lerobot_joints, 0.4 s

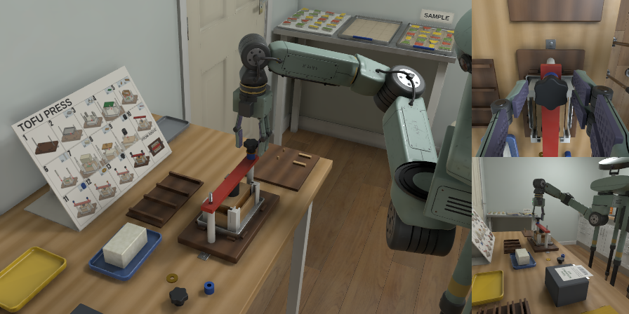R joints 74 110 -72 101 -67 103 122, 661 -157 176, 0 0 -100, -100 0 0, 54. Torso joints 600. Base. Camera 234 796 802, 37 -76 -54, -89 -45 1
{"j1.pos": 74.3, "j2.pos": 109.6, "j3.pos": -72.2, "j4.pos": 100.7, "j5.pos": -67.1, "j6.pos": 102.9, "j7.pos": 121.9, "grip.pos": 45, "t1.pos": 599.6, "forward.pos": 0.0, "left.pos": 0.0, "turn_left.pos": 0.0}

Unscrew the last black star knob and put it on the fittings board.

{"j1.pos": 74.3, "j2.pos": 109.6, "j3.pos": -72.2, "j4.pos": 100.7, "j5.pos": -67.0, "j6.pos": 102.8, "j7.pos": 122.4, "grip.pos": 20, "t1.pos": 599.6, "forward.pos": -0.2, "left.pos": -0.1, "turn_left.pos": 0.0}
